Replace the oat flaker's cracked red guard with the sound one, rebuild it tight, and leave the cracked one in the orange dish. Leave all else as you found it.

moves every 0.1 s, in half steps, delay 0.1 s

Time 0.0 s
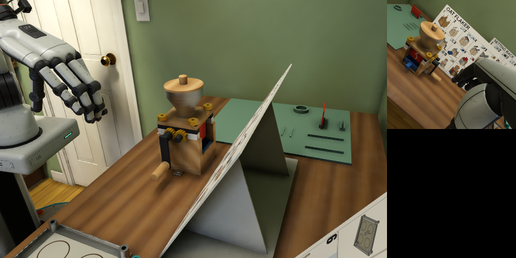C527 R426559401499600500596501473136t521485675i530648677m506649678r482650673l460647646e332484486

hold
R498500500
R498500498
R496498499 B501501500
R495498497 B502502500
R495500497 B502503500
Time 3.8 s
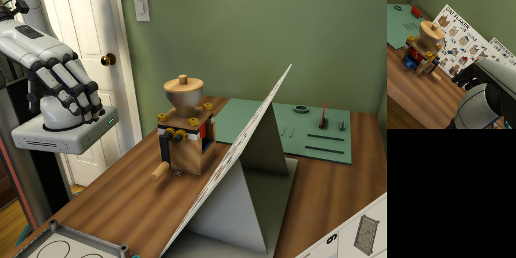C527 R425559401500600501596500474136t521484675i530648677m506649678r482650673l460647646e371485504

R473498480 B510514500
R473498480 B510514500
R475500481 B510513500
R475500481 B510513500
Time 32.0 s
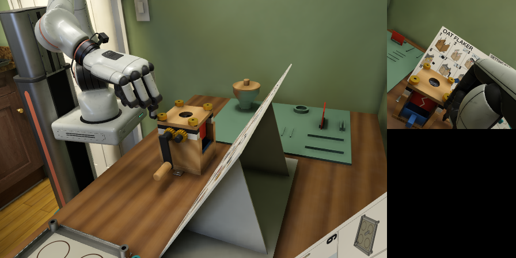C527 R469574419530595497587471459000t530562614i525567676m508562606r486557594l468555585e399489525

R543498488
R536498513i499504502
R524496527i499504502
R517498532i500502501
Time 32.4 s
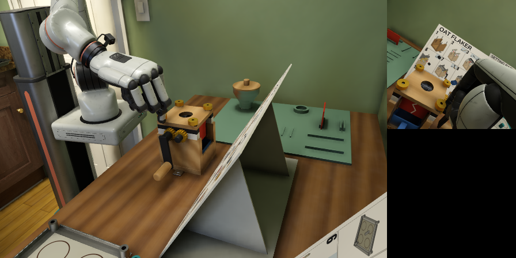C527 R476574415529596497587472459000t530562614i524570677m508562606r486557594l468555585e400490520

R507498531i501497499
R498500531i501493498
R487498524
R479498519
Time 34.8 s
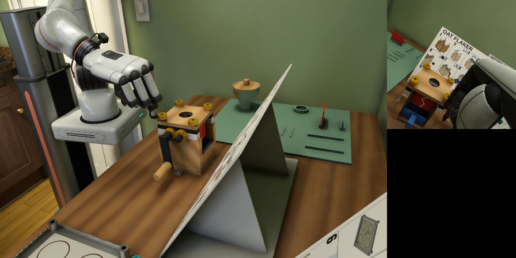C527 R469573419531595496586471459000t530562614i525566676m508562606r486557594l468555585e398489525

R543498488
R536498513i500502501
R524498529i499503501
R517498536i499503501
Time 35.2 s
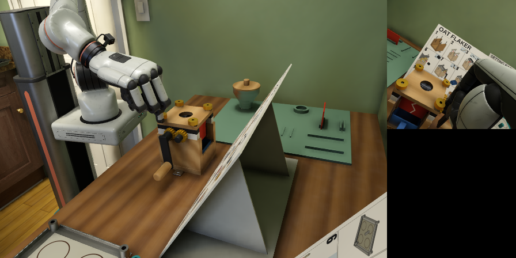C527 R476574414529596497587472459000t530562614i525566676m508562606r486557594l468555585e400490520

R507498535i500497499
R497500533i501495499
R486498526i501494498
R477498520i501493498
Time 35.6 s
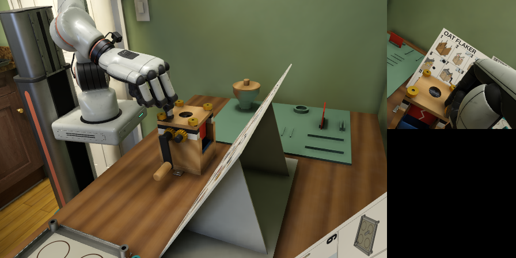C527 R479574421530595497587471459000t530562614i523573678m508562606r486557594l468555585e399489525

R465498509
R457500498i501495498
R471498512i500497499
R503500548i500501500
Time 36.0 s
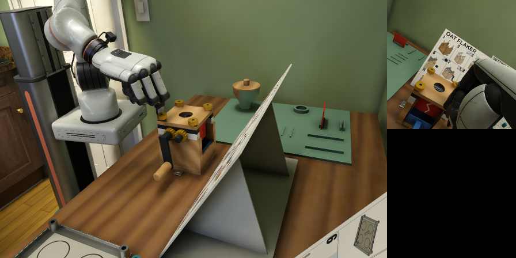C527 R472574424530595496587471459000t530562614i525565676m508562606r486557594l468555585e398489529

R525500573i499502501
R527498579
R518498558i500502501
R508498525i500502501
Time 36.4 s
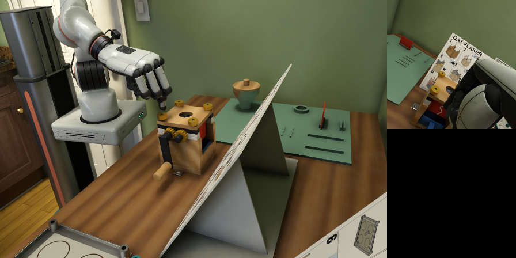C527 R475574436530595496586471459000t530562614i525566676m508562606r486557594l468555585e394489540

hold
hold
hold
R500500498
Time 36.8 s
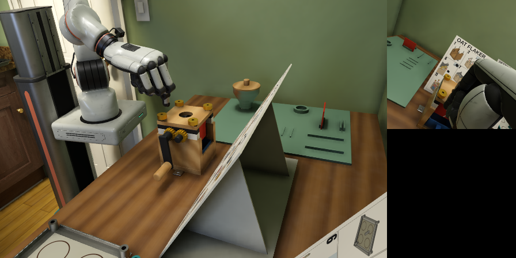C527 R476574440530595496587471459000t530562614i525566676m508562606r486557594l468555585e393490542

R508500489
R519500479
R539500476
R554500482
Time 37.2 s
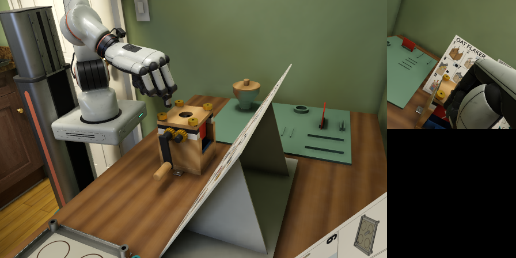C527 R478574437530595497587471459000t530562614i525566676m508562606r486557594l468555585e394489539

R549498501
R533496521
R511496533
R497498535
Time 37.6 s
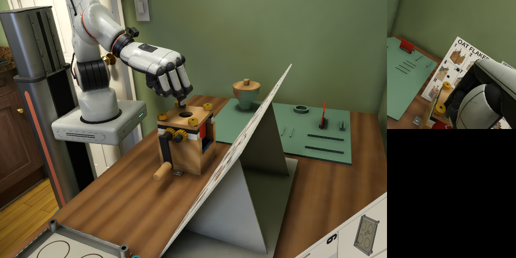C527 R488574437529596497587472459000t530562614i525567677m508562606r486557594l468555585e396489535

R493500533
R495500533i500495498
R491500538i500492498
R481498537i501492497
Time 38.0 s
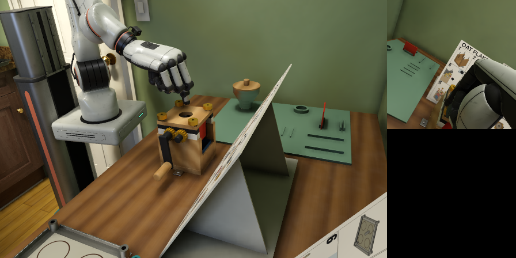C527 R488574443530595497587471459000t530562614i524574679m508562606r486557594l468555585e393489540

R456498516i501495498
R440498488i500501500
R460500461
R492502445i499503501
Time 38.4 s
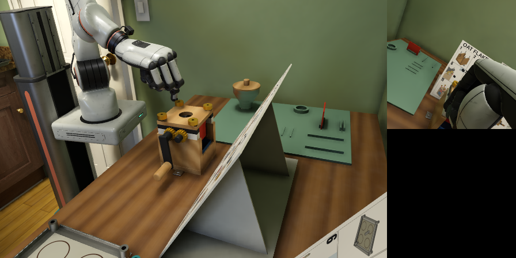C527 R480573447531595496586471459000t530562614i525565676m508562606r486557594l468555585e390490547

R523504450
R540500470
R540498496i499504502
R533498518i499504502
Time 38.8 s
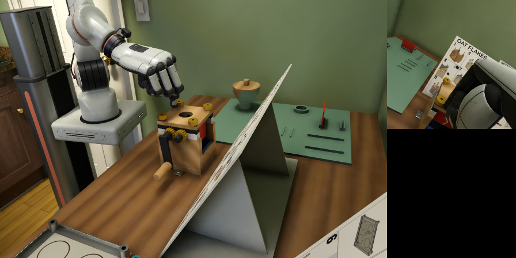C527 R483574437530595497587472459000t530562614i525565676m508562606r486557594l468555585e395489537

R523498531i499504501
R510498531i500498499
R500500530i501494498
R494500529i501492498
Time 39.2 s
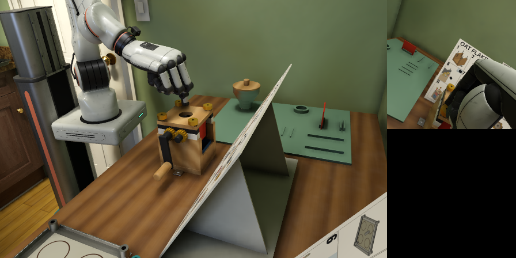C527 R488574440530595497587472459000t530562614i523574678m508562606r486557594l468555585e394489538

R481500525i502491497
R470498518i501491497
R460498506i501492497
R456498490i501489496
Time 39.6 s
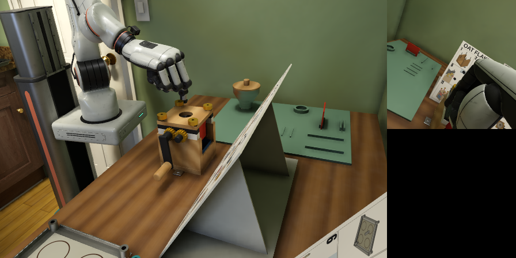C527 R486574446530595497587471459000t530562614i524571678m508562606r486557594l468555585e391490543

R463500465i501492497
R483500454i500499500
R514502458i499505502
R536500473i499507503
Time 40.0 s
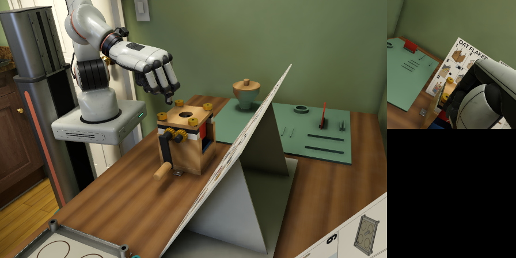C527 R479574440531595497586471459000t530562614i526561674m508562606r486557594l468555585e393489541

R540500498
R531498520i499504501
R523498531
R513498533i500499500
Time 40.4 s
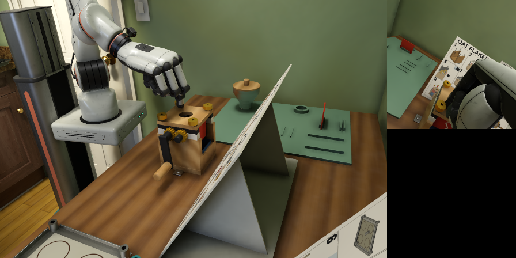C527 R486574437530596497587472459000t530562614i524571678m508562606r486557594l468555585e395489536

R500498530i500499500
R492498529
R483498525i501496499
R474500518i501493498
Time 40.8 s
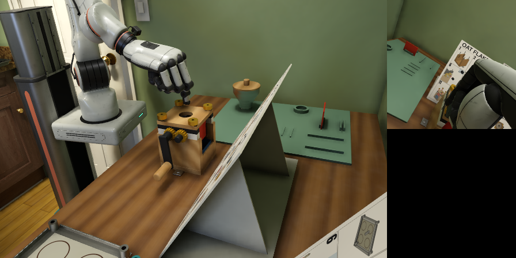C527 R488574443530595497587471459000t530562614i523577679m508562606r486557594l468555585e392489540

R463500507i501491497
R457498496i501488497
R464498489i501487496
Ri500492498
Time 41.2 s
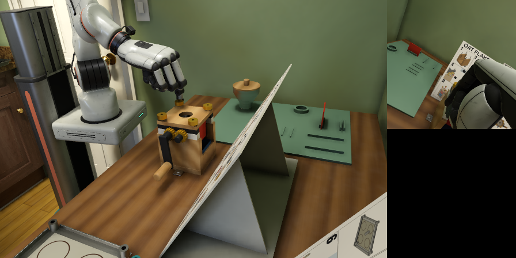C527 R483574447531595498587471460000t530562614i524572678m508562606r486557594l468555585e391490545

hold
Ri500501500
Ri500503501
Ri500502501
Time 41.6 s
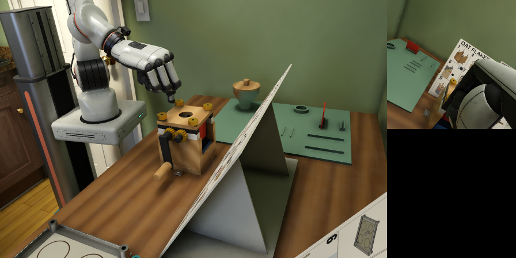C527 R480574445530595497587471459000t530562614i525565676m508562606r486557594l468555585e391490545

R496500488
R491500467i499502501
R504500455
R529500462
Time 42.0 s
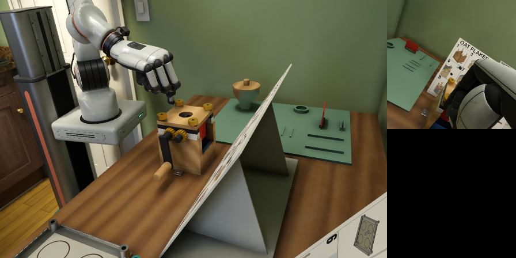C527 R479574442530595497587471459000t530562614i525567677m508562606r486557594l468555585e393490543

R542500484
R538500509
R526498527i499504501
R517498536
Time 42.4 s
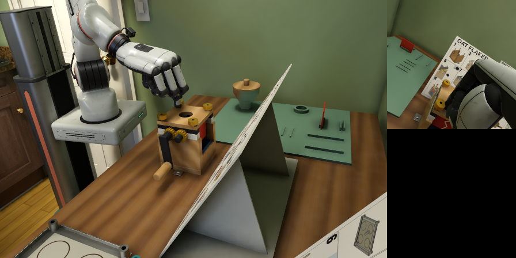C527 R485574436529596497587472459000t530562614i525565676m508562606r486557594l468555585e395489536

R507500537
R497500533i501497499
R488500528i501494498
R477500521i501493498
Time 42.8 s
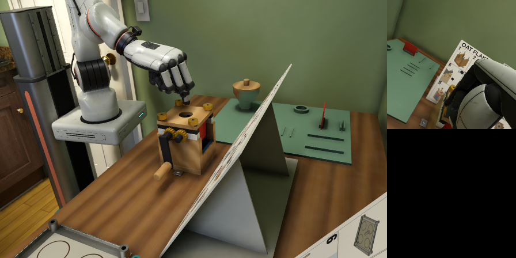C527 R488574443530595497587471459000t530562614i524573678m508562606r486557594l468555585e393489540

R465498511i500495498
R455498498i500497499
R458498478i500498499
R474500459
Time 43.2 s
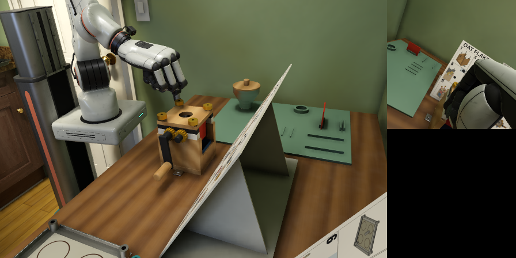C527 R482574446530595496587471459000t530562614i525565676m508562606r486557594l468555585e391490545

R500502456i500502501
R529500463
R542500486
R536500509i499503501
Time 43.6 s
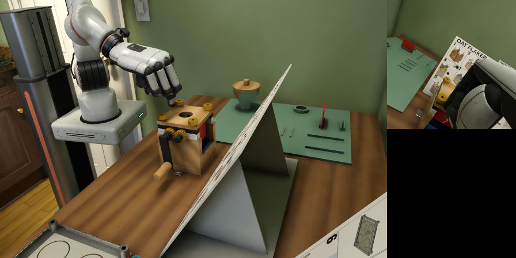C527 R482574437530595497587471459000t530562614i525565676m508562606r486557594l468555585e395489537

R526498527
R519498536i499503501
R509498535i500498499
R497500533i501495499
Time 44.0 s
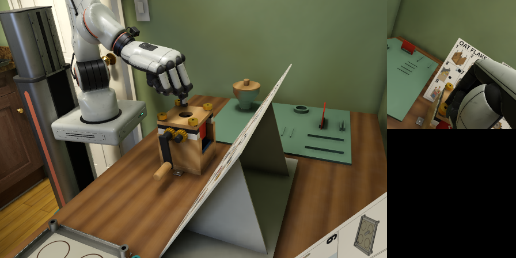C527 R488574439530595497587472459000t530562614i523573678m508562606r486557594l468555585e394489537

R488498528i501495499
R479498521i501495499
R469498510i501493498
R458500500i501487496
